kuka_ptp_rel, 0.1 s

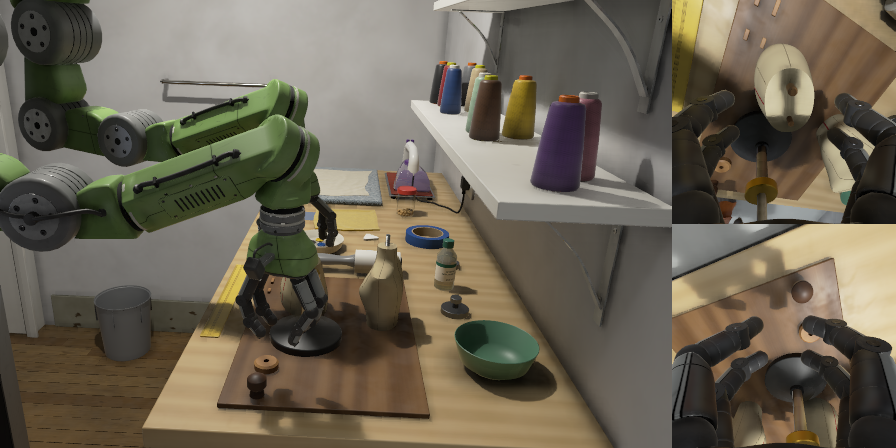R joints 5 -22 83 51 123 145 -36, 480 -229 1015, 0 1 -100, -90 44 0, 34, tips 19 -26 146, 18 24 146, -18 24 146, -18 -24 146. L joints -24 -9 82 38 43 -133 -93, 519 26 1042, 14 4 -99, 95 27 14, 90, tips 19 53 146, 18 -53 147, -18 -53 146, -18 52 147. Torso joints 809. Base. Camera 460 -918 1410, 13 94 -33, 99 -12 4

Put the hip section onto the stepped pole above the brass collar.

R: PTP_REL {A1 0.33, A2 -0.19, A3 -0.24, A4 0.27, A5 0.29, A6 -0.36, A7 -0.05}
R: GRIP(36.3)
L: GRIP(90.0)
